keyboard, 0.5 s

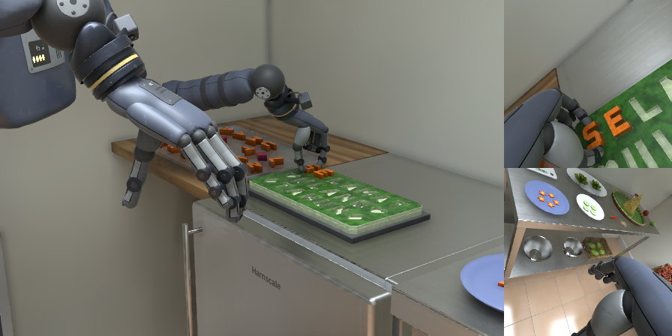R -77 259 713, 0 100 0, 98 0 -21, 96, tips 15 -12 123, 21 106 124, 4 106 125, -13 107 122, -28 104 102. L 123 467 1508, 0 100 0, -82 0 -57, 21, tips 15 -22 124, 15 -70 126, 6 -45 62, -10 -43 56, -22 -42 51. Base. Camera 510, 0 30 95, 100 2 0

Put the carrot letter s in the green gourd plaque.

L> a1 r20 w3 z5 thumb 0 3 0 index 0 -4 0 middle 0 0 4 ring 0 2 3 little 0 1 1
